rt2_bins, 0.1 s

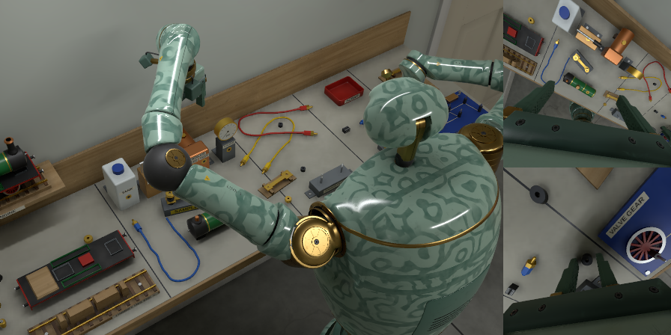R 426 -389 21, -1 -1 -100, -58 -81 1, 32. L 505 283 317, 0 0 -100, 35 -94 0, 110. Base. Camera -502 758 1380, 55 -37 -75, -53 -85 2

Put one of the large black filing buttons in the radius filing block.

0 128 128 127 128 128 128 181 128 128 128 128 128 128 0 128 128 128
